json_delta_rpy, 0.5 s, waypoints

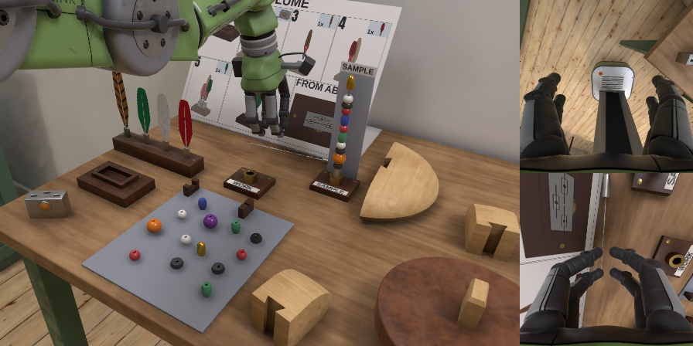R 597 -487 64, 10 -19 -98, -92 35 -17, 9, tips 18 -12 147, 18 12 147, -18 12 147, -18 -12 146. L 381 75 127, 0 0 -100, 0 -100 0, 126, tips 18 74 147, 18 -74 147, -18 -74 147, -18 74 147. Base. Camera -113 -414 405, 85 -6 -53, -5 -100 3

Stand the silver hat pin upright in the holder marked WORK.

{"right": {"position": {"x": 16.2, "y": -8.1, "z": -7.9}, "rotation": {"roll": 6.9, "pitch": -3.1, "yaw": -4.7}, "thumb": {"thumb_x": 0.0, "thumb_y": -0.1, "thumb_z": 0.0}, "index": {"index_x": 0.0, "index_y": -0.6, "index_z": 0.4}, "middle": {"middle_x": 0.0, "middle_y": -0.7, "middle_z": 0.0}, "ring": {"ring_x": 0.0, "ring_y": 0.3, "ring_z": 0.6}}, "left": {"position": {"x": 0.0, "y": -0.1, "z": -0.1}, "rotation": {"roll": 0.0, "pitch": 0.1, "yaw": 0.0}}, "base": {"forward": 0.2, "left": -0.1, "turn_left": 0.0}}
